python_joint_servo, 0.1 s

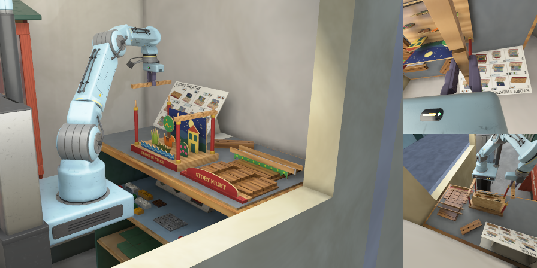R joints -43 43 -18 54 -19 102 -5, 575 357 308, 1 1 -100, -2 100 1, 19. Torso joints 586. Camera -467 -1150 603, 64 71 -28, 75 -67 1
arm.servo_j([-0.743, 0.744, -0.316, 0.942, -0.337, 1.778, -0.083])
arm.gripper.move(0.019)
torso.move(0.586)

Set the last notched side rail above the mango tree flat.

arm.servo_j([-0.749, 0.743, -0.315, 1.045, -0.275, 1.643, -0.005])
arm.gripper.move(0.000)
